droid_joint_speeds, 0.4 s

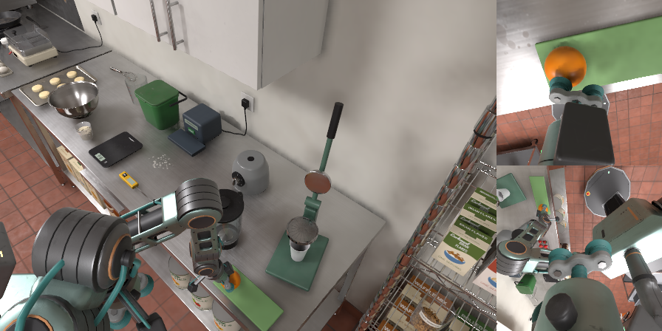R joints 168 8 57 67 -24 -108 108, 324 -3 704, -5 16 -99, -51 -85 -12, 40. L joints 125 3 -14 133 -7 28 8, 421 340 56, 33 11 -94, 33 -94 0, 0. Torso joints 789. Camera 485 -211 1181, 1 70 -71, 100 -2 0

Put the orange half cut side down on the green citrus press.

[-0.02, -0.02, 0.00, -0.02, 0.00, -0.01, -0.01, 0.00, -0.12, 0.02, 0.01, -0.11, 0.00, 0.01, 0.01, 1.00, 0.000]
